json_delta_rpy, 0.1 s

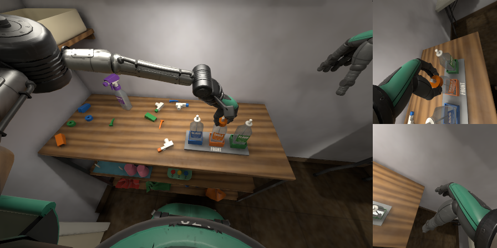R 477 -351 355, 0 0 -100, 98 -18 0, 96, tips 15 -12 123, 21 106 124, 4 106 125, -13 107 122, -28 104 102. L 450 -94 171, 0 1 -100, -51 86 1, 29, tips 16 -25 124, 23 -68 125, 6 -69 125, -9 -41 58, -21 -41 52. Base. Camera 126 9 546, 62 8 -78, 11 -99 -1

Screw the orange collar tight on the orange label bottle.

{"left": {"rotation": {"roll": -0.1, "pitch": 0.0, "yaw": -7.9}, "grip": 0.15}}
